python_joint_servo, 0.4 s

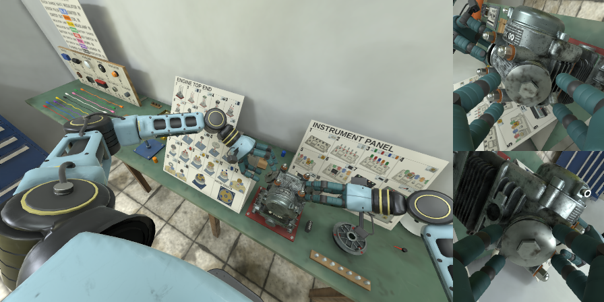R joints 25 35 -28 103 92 -75 -88, 453 -55 1011, -1 84 -54, -51 45 73, 49, tips 19 -34 131, 19 32 130, -19 33 131, -19 -34 131. L joints 57 63 -71 107 124 -50 -50, 448 97 1022, 2 -84 -54, -32 51 -80, 55, tips 19 35 131, 19 -36 131, -19 -36 131, -19 35 131. Torso joints 768. Base. Head 31 49. Camera 120 41 1465, 56 34 -75, 52 -85 0
right.servo_j([0.440, 0.605, -0.482, 1.806, 1.600, -1.317, -1.534])
right.gripper.move(0.049)
right.move_thumb(0.019, -0.034, 0.131)
right.move_index(0.019, 0.032, 0.130)
right.move_middle(-0.019, 0.033, 0.131)
right.move_ring(-0.019, -0.034, 0.131)
left.servo_j([0.991, 1.094, -1.235, 1.869, 2.167, -0.877, -0.871])
left.gripper.move(0.055)
left.move_thumb(0.019, 0.035, 0.131)
left.move_index(0.019, -0.036, 0.131)
left.move_middle(-0.019, -0.036, 0.131)
left.move_ring(-0.019, 0.035, 0.131)
torso.move(0.768)
base.move(0.000, 0.000, 0.000)
head.move(0.548, 0.850)

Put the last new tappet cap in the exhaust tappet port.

right.servo_j([0.434, 0.629, -0.460, 1.820, 1.623, -1.331, -1.533])
right.gripper.move(0.051)
right.move_thumb(0.019, -0.033, 0.131)
right.move_index(0.019, 0.034, 0.131)
right.move_ring(-0.019, -0.035, 0.131)
left.servo_j([0.992, 1.094, -1.235, 1.870, 2.167, -0.876, -0.871])
left.gripper.move(0.054)
left.move_thumb(0.019, 0.036, 0.131)
left.move_ring(-0.019, 0.036, 0.131)
base.move(0.000, 0.000, 0.001)
